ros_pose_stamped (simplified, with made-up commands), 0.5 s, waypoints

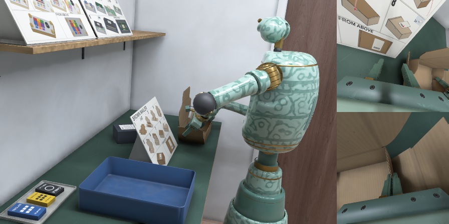R 470 -224 862, 58 10 -81, 16 -99 -1, 3. L 415 149 938, 60 -19 -78, 16 -93 34, 50. Base. Camera -123 1699 1499, 37 -89 -27, -91 -41 8
right_pose: {position: {x: 0.4697, y: -0.2236, z: 0.8617}, orientation: {x: -0.948, y: -0.074, z: -0.309, w: 0.027}}
right_gripper: {position: 0.0026}
left_pose: {position: {x: 0.4152, y: 0.1485, z: 0.9385}, orientation: {x: 0.934, y: 0.129, z: 0.302, w: 0.142}}
left_gripper: {position: 0.0504}
base: {forward: 0.0000, left: 0.0000, turn_left: 0.000}

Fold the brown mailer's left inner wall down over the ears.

right_pose: {position: {x: 0.4696, y: -0.2241, z: 0.8563}, orientation: {x: -0.948, y: -0.074, z: -0.308, w: 0.028}}
right_gripper: {position: 0.0000}
left_pose: {position: {x: 0.4352, y: 0.0665, z: 0.9080}, orientation: {x: 0.873, y: 0.183, z: 0.304, w: 0.335}}
left_gripper: {position: 0.0637}
base: {forward: -0.0001, left: 0.0000, turn_left: 0.000}
